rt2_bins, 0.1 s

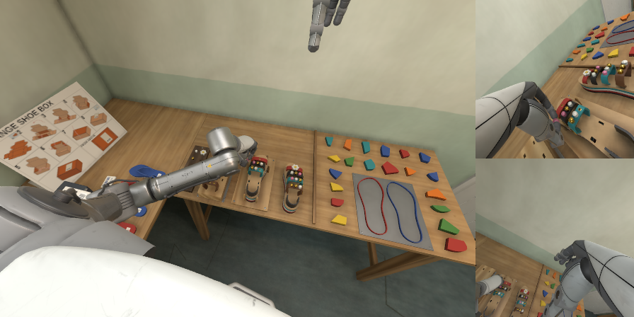R 546 70 623, 0 0 -100, 100 0 0, 104, tips 9 -10 133, 25 112 135, 7 113 135, -11 113 131. L 594 201 118, 6 -1 -100, -96 27 -6, 0, tips 18 -38 122, 19 -61 124, 7 -48 68, -11 -47 60. Base. Head 24 52. Camera 125 33 763, 56 25 -79, 41 -91 0

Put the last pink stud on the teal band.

0 128 128 128 128 128 128 0 128 128 128 128 128 128 128 128 128 128 128 128 128 119 123 128 127 130 255 128 128 128 128 128 128 128 128 128 128 128 128 128 128 128 128 128
